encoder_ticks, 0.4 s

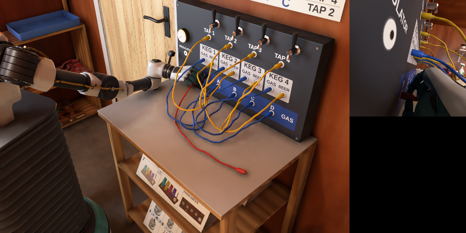R joints 56 9 25 -83 -78 129, 642 -501 57, 28 -74 -61, -29 -67 68, 0, tips 14 37 104, 18 58 108, 6 45 63, -10 44 56, -22 42 51. Torso joints 238. Base. Camera -476 -1016 754, 70 42 -58, 49 -87 -4
2685,2154,2338,1107,1161,3516,0,14,37,104,18,58,108,6,45,63,-10,44,56,-22,42,51,238,0,0,2048

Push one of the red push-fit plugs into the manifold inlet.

2654,2151,2400,1116,1157,3482,0,21,59,90,25,33,89,6,45,63,-10,44,55,-22,41,51,238,0,0,2048
